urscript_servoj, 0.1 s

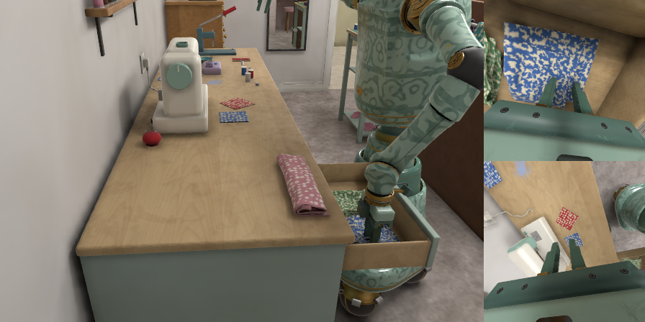R joints 117 65 -82 113 139 -125 17, 465 -320 512, 26 -2 -97, -94 24 -26, 20. L joints 48 78 -103 93 77 -34 37, 255 494 16, 0 -2 -100, 0 100 -2, 31. Torso joints 305. Base. Camera 664 1324 686, -6 -89 -46, -100 7 0
servoj([2.0362, 1.1277, -1.4262, 1.9769, 2.4226, -2.1826, 0.2953]) # right
rq_move(209) # right
servoj([0.8334, 1.3579, -1.7903, 1.6149, 1.3364, -0.5965, 0.6490]) # left
rq_move(183) # left
set_torso([0.305])
set_base([0.000, 0.000, 0.0000])

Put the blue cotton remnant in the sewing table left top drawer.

servoj([2.0368, 1.1267, -1.4265, 1.9765, 2.4233, -2.1832, 0.2963]) # right
servoj([0.8338, 1.3574, -1.7903, 1.6109, 1.3423, -0.5956, 0.6418]) # left
rq_move(197) # left
set_base([0.000, 0.000, -0.0001])
